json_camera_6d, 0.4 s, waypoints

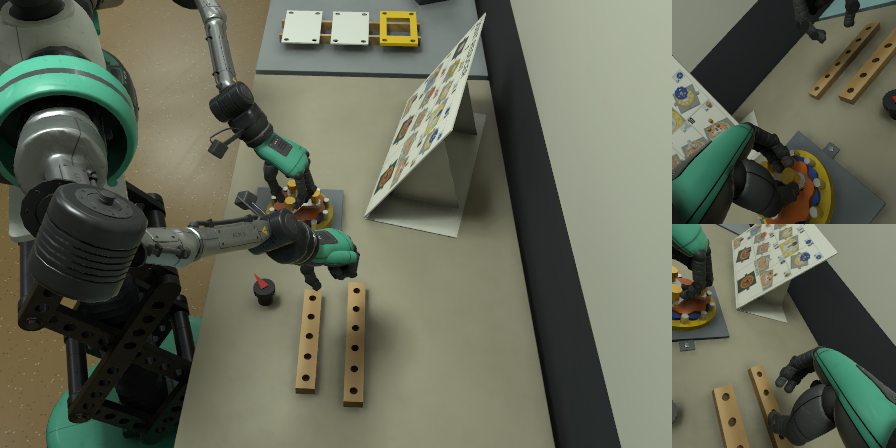R -14 88 1200, 2 69 73, 79 -46 41, 30, tips 15 24 124, 23 69 125, 6 70 125, -10 40 66, -22 39 60. L -90 -49 1394, 3 70 71, -94 -23 26, 18, tips 16 -30 124, 23 -63 125, 5 -63 125, -9 -40 58, -22 -41 52. Base. Camera 1051, 0 -70 -72
{"right": {"position": [-0.014, 0.088, 1.200], "rotation": [-0.612, -0.566, 0.552, 0.790, -0.458, 0.407], "gripper": 0.030, "thumb": [0.015, 0.024, 0.124], "index": [0.023, 0.069, 0.125], "middle": [0.006, 0.070, 0.125], "ring": [-0.010, 0.040, 0.066], "little": [-0.022, 0.039, 0.060]}, "left": {"position": [-0.090, -0.049, 1.394], "rotation": [-0.347, 0.672, -0.654, -0.937, -0.229, 0.263], "gripper": 0.018, "thumb": [0.016, -0.030, 0.124], "index": [0.023, -0.063, 0.125], "middle": [0.005, -0.063, 0.125], "ring": [-0.009, -0.040, 0.058], "little": [-0.022, -0.041, 0.052]}, "base": [0.000, 0.000, 0.000]}

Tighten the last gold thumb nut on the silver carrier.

{"right": {"position": [-0.013, 0.089, 1.200], "rotation": [-0.612, -0.566, 0.552, 0.790, -0.458, 0.407], "gripper": 0.030, "thumb": [0.015, 0.024, 0.124], "index": [0.023, 0.069, 0.125], "middle": [0.006, 0.069, 0.125], "ring": [-0.010, 0.040, 0.065], "little": [-0.021, 0.040, 0.059]}, "left": {"position": [-0.089, -0.049, 1.393], "rotation": [0.530, 0.606, -0.594, -0.847, 0.407, -0.341], "gripper": 0.000, "thumb": [0.017, -0.049, 0.118], "index": [0.022, -0.056, 0.122], "middle": [0.006, -0.055, 0.122], "ring": [-0.010, -0.040, 0.062], "little": [-0.021, -0.039, 0.056]}, "base": [0.000, 0.000, 0.000]}
